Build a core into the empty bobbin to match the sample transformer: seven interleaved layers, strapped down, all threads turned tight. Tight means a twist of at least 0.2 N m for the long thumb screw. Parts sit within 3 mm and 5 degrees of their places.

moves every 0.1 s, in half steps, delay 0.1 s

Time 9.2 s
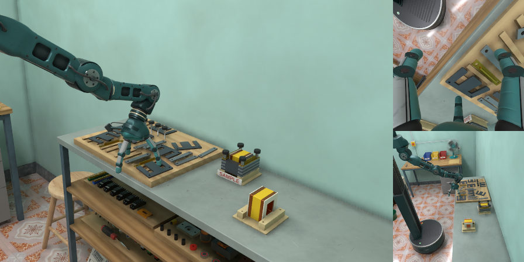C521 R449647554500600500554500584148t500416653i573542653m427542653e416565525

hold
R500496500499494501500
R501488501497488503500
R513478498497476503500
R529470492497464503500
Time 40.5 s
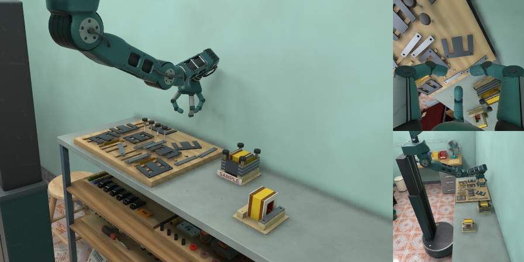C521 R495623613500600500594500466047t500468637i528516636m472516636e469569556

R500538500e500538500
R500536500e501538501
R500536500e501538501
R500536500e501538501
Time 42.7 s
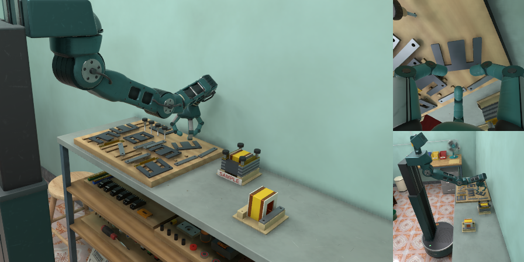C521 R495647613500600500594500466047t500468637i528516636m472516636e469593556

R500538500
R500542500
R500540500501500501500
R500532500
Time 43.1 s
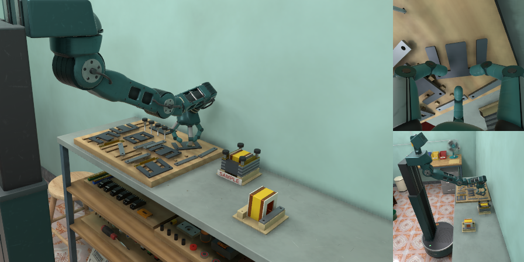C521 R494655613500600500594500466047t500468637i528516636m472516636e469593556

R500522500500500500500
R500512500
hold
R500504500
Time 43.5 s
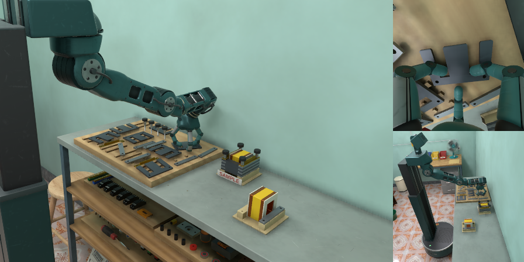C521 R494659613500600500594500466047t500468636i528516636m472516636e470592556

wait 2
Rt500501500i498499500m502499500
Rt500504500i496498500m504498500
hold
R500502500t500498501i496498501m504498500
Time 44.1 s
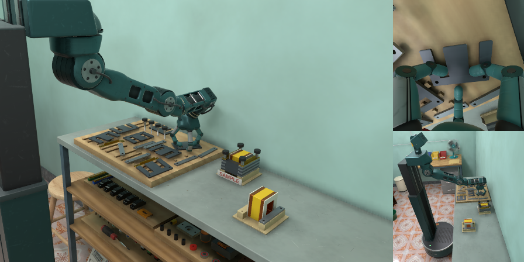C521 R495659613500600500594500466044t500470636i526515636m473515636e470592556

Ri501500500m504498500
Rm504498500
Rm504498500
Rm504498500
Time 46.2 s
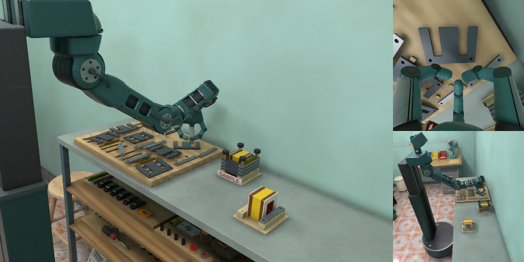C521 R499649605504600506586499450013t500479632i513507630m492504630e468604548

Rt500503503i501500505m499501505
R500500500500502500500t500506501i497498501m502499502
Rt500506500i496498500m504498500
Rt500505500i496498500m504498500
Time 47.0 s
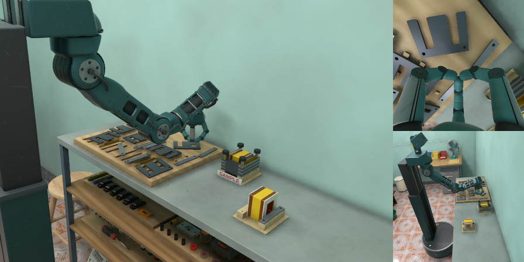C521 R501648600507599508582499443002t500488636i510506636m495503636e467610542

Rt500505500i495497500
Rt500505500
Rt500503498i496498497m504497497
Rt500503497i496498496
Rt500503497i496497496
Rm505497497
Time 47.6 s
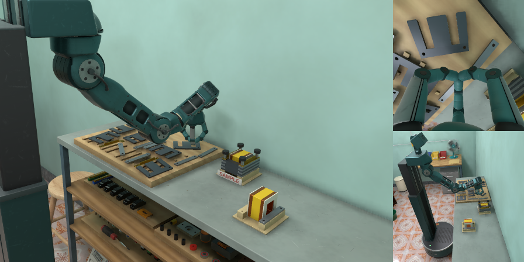C521 R501648601507599508582499443000t500492637i507504638m494503637e467610542

hold
R495498509499496501500t500499499i500500498m500500499
R487496523494492503500t500488500i510506499m488507500
R477494539492486506500t500481500i519511499m480512499
R473494549490484507500t500480500i518511500m480512500
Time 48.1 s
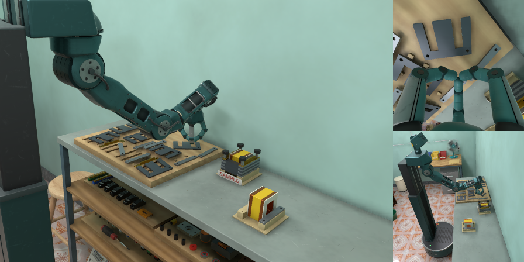C521 R499647604505600506584499446010t500485637i512507636m489506637e467608544

R476492546492484506500t500487500
R481494535493488504500
R489496517497494503500
hold
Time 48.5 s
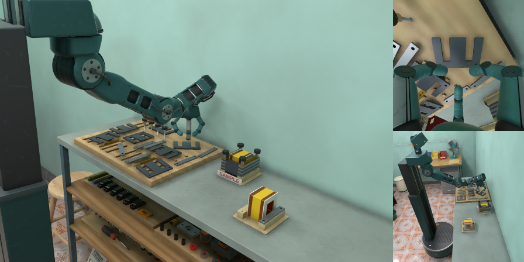C521 R494646612500600500589500455046t500468637i527516637m473516637e468598553

hold
R501500499500500500500
hold
hold
hold
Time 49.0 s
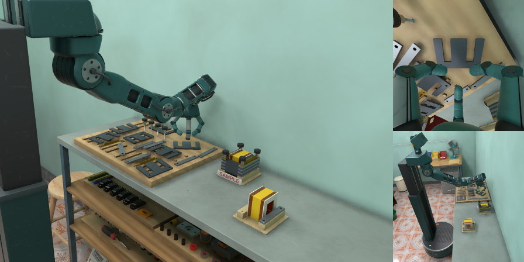C521 R494646612500600500589500455047t500468637i527516637m472516637e468597554

R500508500
R500516500
R500528500
R500536500
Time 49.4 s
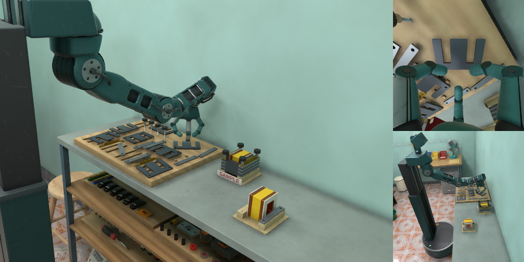C521 R494648612500600500589500455047t500468637i527516637m472516637e468597554

R500540500
R500538500
R500532500
R501522501
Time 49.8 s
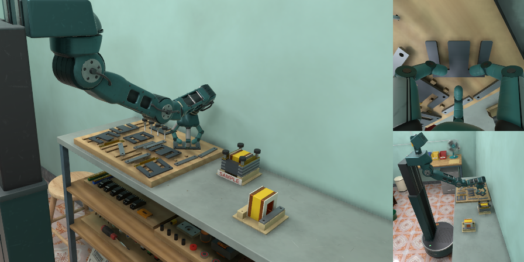C521 R494656612500600500589500455047t500468637i527516637m472516637e468598554

R501512501
R500506500
hold
Rt500500499
hold
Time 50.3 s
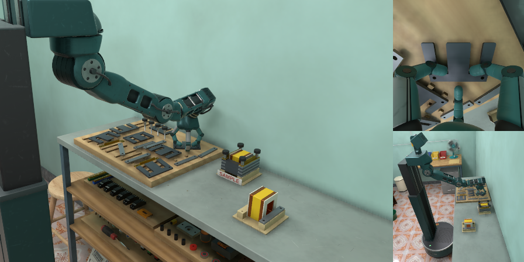C521 R494659612500600500589500455046t500468636i527516637m472516637e468597554

hold
Rt500502500i497499500m503498500
Rt500504501i496497500m505497500
hold
Rt500501501i499500500m505497500
Rt500500499i500500499m505497499
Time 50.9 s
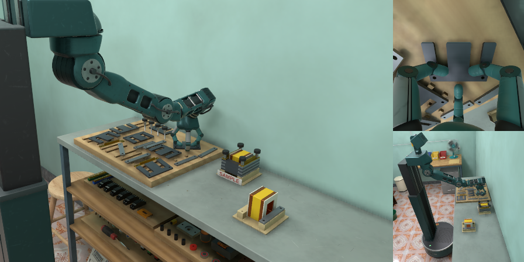C521 R494659612500600500589500455041t500470637i526515637m477513637e468597554

Rm505497500
Rm505497500
Rm504498500
Rm505497500
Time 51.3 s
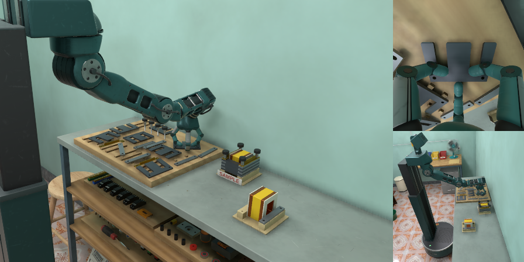C521 R494659612500600500589500455037t500470636i526515636m482510637e468597554

Rm504497500
Rt500502500m501500499
Rt500505499i495497498m504498497
Ri494497498
Rt500506498i493496497m505497497
hold
Rt500507497i492495496m506497497
Ri491495495m506496496
Rt500508496i490494495m507496496
R501496501m508496495
R500488500t500509496i489494494
R501476499t500510495i488493493m509495494
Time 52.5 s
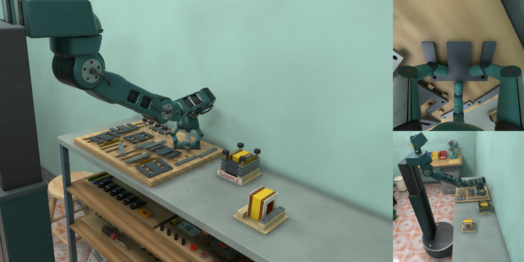C521 R494659612500600500589500455034t500471637i526515637m485508636e468597554

R500468494501502499500
R501464482501508499500t500511494i487492492m510495494
R500466467504514498500m510494493
R502472450507524496500t500512493i485492491m511494493
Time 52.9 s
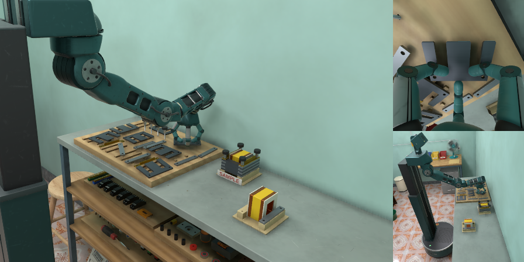C521 R494653611500600500588500453033t500471637i526515637m486508636e467601552

R503478432508532494500t500513493
R507474416511542494500t500513492i484491490m512493492
R511466406514548494500
R518458399514554494500t500514491i483490489m513493491
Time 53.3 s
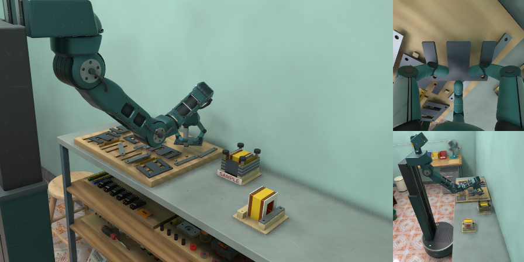C521 R495648597505600506575500434033t500471637i526515637m486508636e463615539

R525452397511560494500
R530454397507564498500t500515490i481489487m514492490
R534462395506566503500
R537476393503568506500t500516489i480489486m515492489
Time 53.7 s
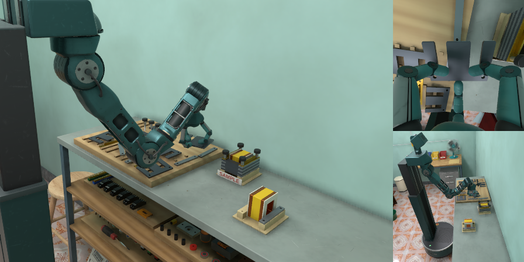C521 R500639576512599511541505409033t500471637i526515637m486508636e459625524

R539488391497570509500t500517489i479488486m516491489
R543500395495572512500
R550504402493572513500t500518489i478488485m517491488
R559504410495574512500t500518488i478487484m518490487
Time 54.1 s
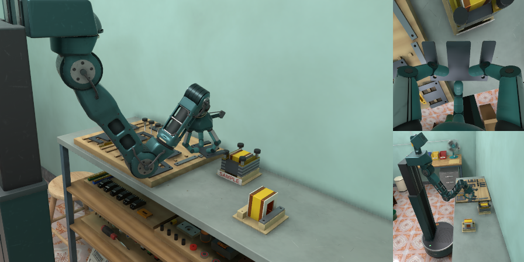C521 R508636553510599505490506401033t500471637i526515637m486508636e459628514

R566502417496574510500
R569500420497574506500t500519487i477487483m519490486
R569500423497574503500t500520486i476486482m519489485
R562506424499572499500
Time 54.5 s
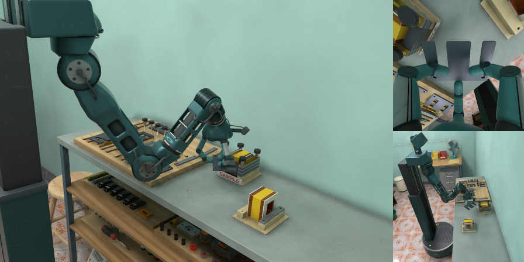C521 R521637534502600500440501420033t500471638i526515637m486508636e464627508

R555514429498568496500
R542530440497554494500
R528546458498540496500
R515556475498522496500
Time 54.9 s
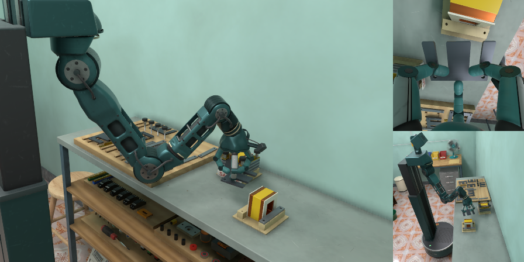C521 R532641520501600499410501457033t500471638i526515637m486508636e465626504

R508558488498510496500
R503546497
R500528500499500499500
R500512500
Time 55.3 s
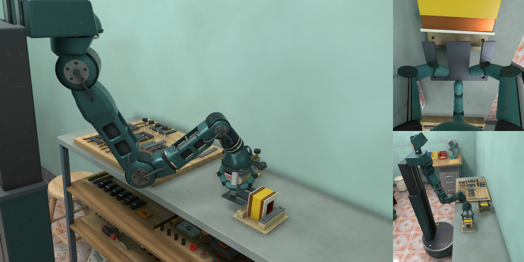C521 R534653516502600498406502467033t500471638i526515637m486508636e460629503

hold
hold
Rt500520485m519490486
hold
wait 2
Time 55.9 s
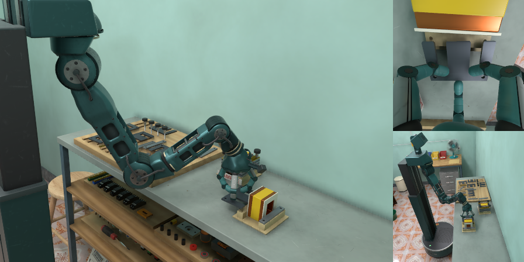C521 R534655516503600498406502467033t500471638i526515637m486508636e459630503

R500500500
R503504500
R504508498501502499500
R506510497503504500500m519490487
R508508494
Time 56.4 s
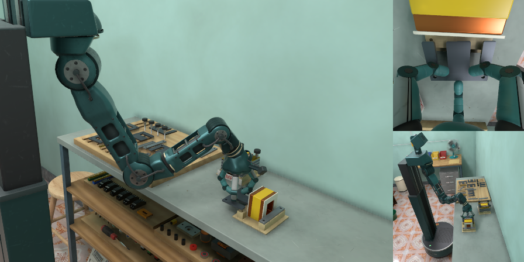C521 R535656516503600499405502468033t500471638i526515637m486508636e459630503

R511504491500504500500
R511502491
R510500493499504499500
R507498496
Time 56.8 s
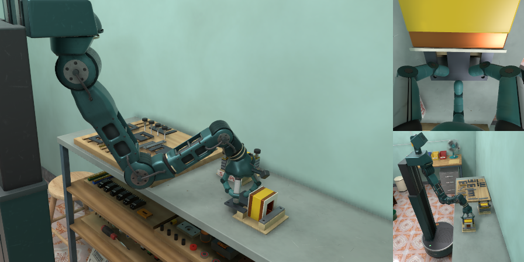C521 R537658514502600499405502470033t500471638i526515637m486508637e460630502

R503498497t500520484i476486481m519491486
R501498499m519491486
Rm519491486
Rm519491486
Rm519491486
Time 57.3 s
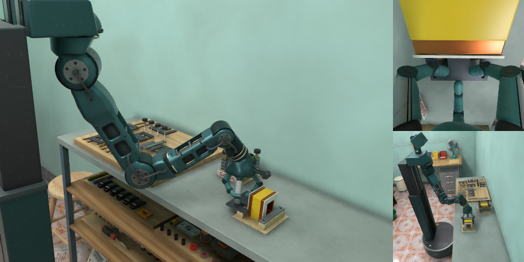C521 R538658514503600499404502471033t500471637i526515637m486508637e460629502

Rm519491486
R501498499m519491486
R504498496500502500500m519491486
R510498490m519491487
R514498488m519491487
R515498487m519491487
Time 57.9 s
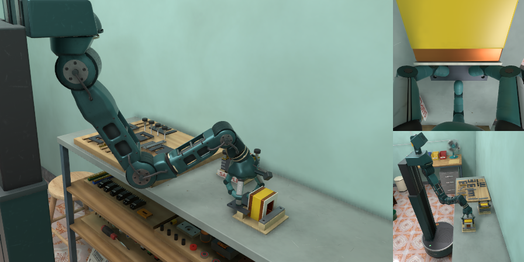C521 R539658512502600499404502472033t500471637i526515637m486508637e461629502

R515498487m519491487
R512498490500502500500m519491487
R507498493m519491487
R503498497m519491487
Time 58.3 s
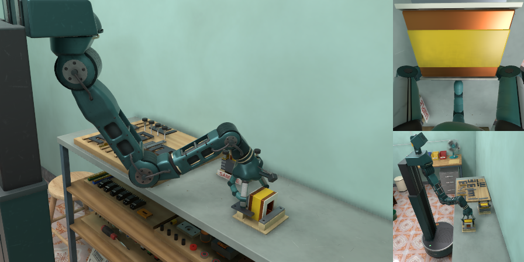C521 R542658510502600499404502473033t500471637i526515637m486508637e464628501

Rm519491487
Rm519491487
Rm519491487
R500500500t500516489i481489487m515493491
Rt500506497i493496497m505497498
Rt500499501i501500500m499500500
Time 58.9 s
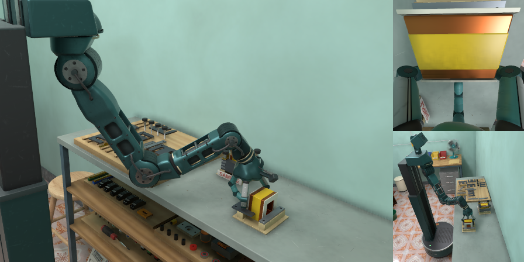C521 R542658510502600499404502473033t500471637i526515637m486508637e464627501

Rt500499502
Rt500499502
hold
hold
Rt500500499
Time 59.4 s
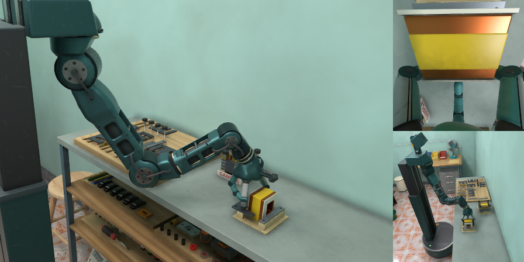C521 R542658510502600499404502473035t500470639i527515637m485509637e464627501

hold
R499496501m499500500
R499492501
R495488506i499500500
R488488510501498501500
R479492519500496503500m498501500
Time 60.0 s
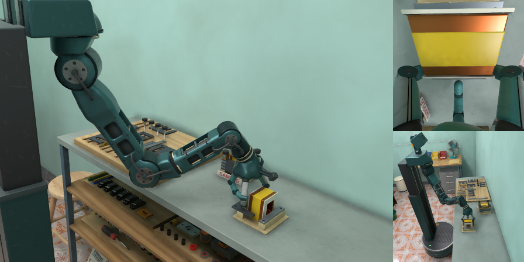C521 R542656510502600499404502473036t500470639i527515637m485509637e464627501

R475496524500496503500t500499499m494504500
R471504525500496503500t500500498m490506500
R474512522501494501500m492505499
R484516515t500502499
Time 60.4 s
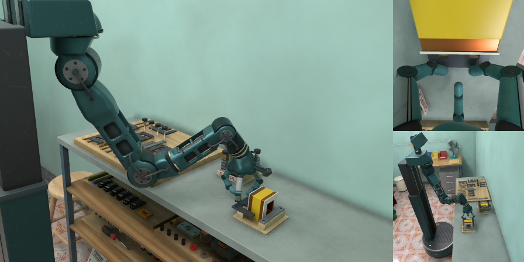C521 R537656515501600499405501470039t500469638i526515637m480512637e461629502

R496516504t500501500
R507512493500502500500
R516506485500504500500i499500499
R522502479500504500500
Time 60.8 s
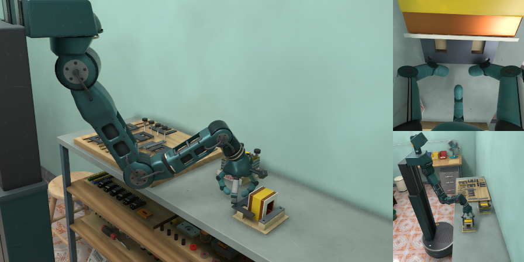C521 R535659516500600500405500469042t500471637i526515637m475515636e459630502

R522502479500504500500
R521502481
R515502487500502503500
R508502491t500499500i501500501
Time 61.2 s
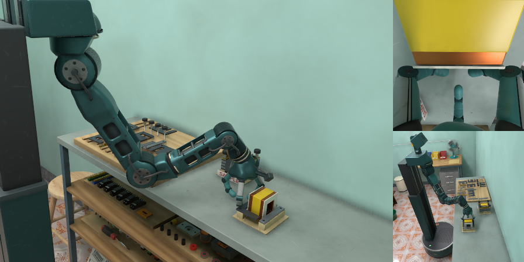C521 R539659512501600500404501471041t500471636i525514636m475515636e462628501

R504504496
hold
hold
R500502500
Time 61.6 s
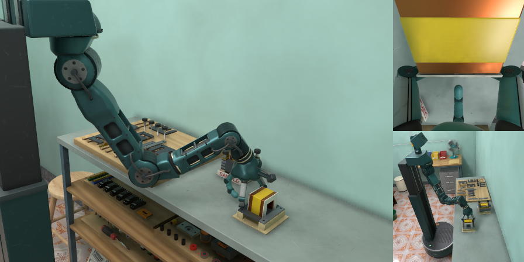C521 R540659511500600500404500471041t500471636i525514636m475515636e464627501

R496498502i501501501
R493490504
R492484509
R492482509
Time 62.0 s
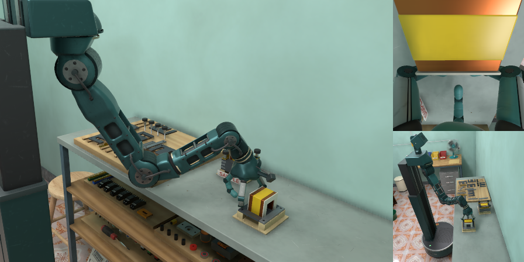C521 R540658512500600500404500472042t500470636i526515637m475515636e463628501

R495484506
hold
R500496500
hold
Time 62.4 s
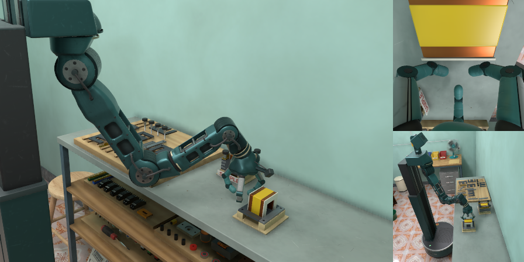C521 R539655513500600500404500472042t500470636i526515637m475515636e464627502

hold
hold
R500492500e497492500
R500476500e497476500
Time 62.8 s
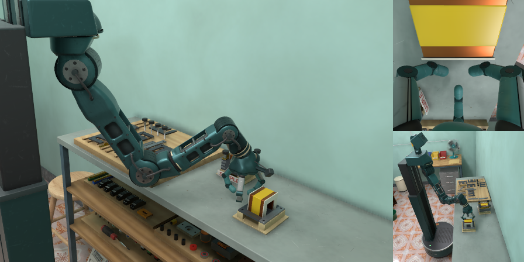C521 R539655513500600500404500472042t500470636i526515637m475515636e464627502

R500460500e500462500
R500448500e503456500
R500448500e503456500
R500454500e500458500
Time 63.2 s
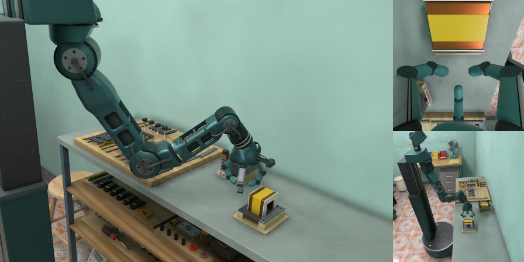C521 R539645513500600500404500472042t500470636i526515637m475515636e464620502

R500460500e499460501
R500462500e497460500
R500466500e494460500
R500478500e494470500
